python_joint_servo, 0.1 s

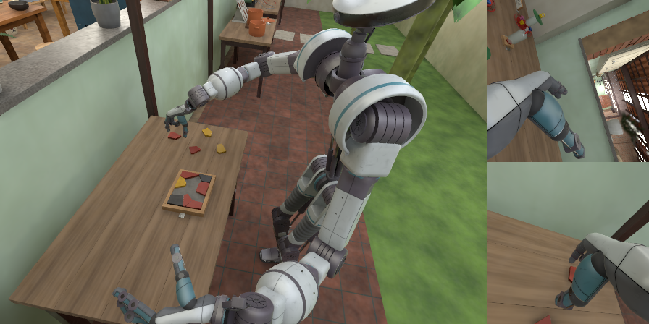R joints 38 63 -49 109 29 -66 80, 637 -395 92, 6 12 -99, 87 -50 -1, 56, tips 21 6 153, 21 110 154, 9 55 93. L joints 12 15 40 111 76 -62 57, 607 476 347, 59 -80 13, -80 -54 26, 119, tips 21 13 152, 30 -130 154, 6 -130 154. Torso joints 560. Base. Camera 474 748 949, -14 -72 -68, -99 11 9
right.servo_j([0.671, 1.106, -0.851, 1.907, 0.503, -1.146, 1.402])
right.gripper.move(0.056)
right.move_thumb(0.021, 0.006, 0.153)
right.move_index(0.021, 0.110, 0.154)
right.move_middle(0.009, 0.055, 0.093)
left.servo_j([0.218, 0.254, 0.692, 1.941, 1.322, -1.086, 0.996])
left.gripper.move(0.119)
left.move_thumb(0.021, 0.013, 0.152)
left.move_index(0.030, -0.130, 0.154)
left.move_middle(0.006, -0.130, 0.154)
torso.move(0.560)
base.move(0.000, 0.000, 0.000)

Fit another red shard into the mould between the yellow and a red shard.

right.servo_j([0.700, 1.077, -0.867, 1.791, 0.477, -1.169, 1.320])
right.move_thumb(0.021, 0.005, 0.153)
